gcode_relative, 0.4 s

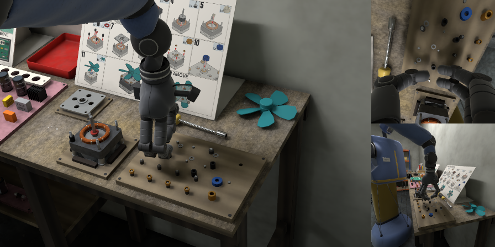R 762 -46 31, -1 0 -100, -35 -94 0, 14, tips 0 -19 158, 15 18 160, -15 18 160. Camera 787 -917 766, 2 79 -62, 99 -9 -7

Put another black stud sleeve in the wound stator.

G91 G1 X-0.4 Y-0.5 Z-12.9 A0.0 B0.0 C0.0 S15.0
